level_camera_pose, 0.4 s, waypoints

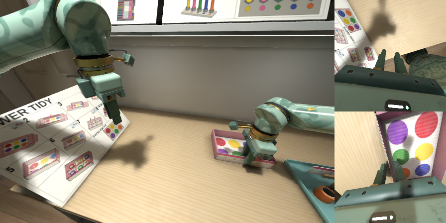R 309 390 265, 0 100 1, 20 -1 98, 24. L -147 183 250, 1 100 1, 69 0 -72, 24. Base. Camera 1238, 0 55 83, 100 0 0
R577597316500600501520499598024 L463546313501600501569500428024 B500500500

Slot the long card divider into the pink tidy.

R592583310500600501520499598024 L463546312501600501569500428024
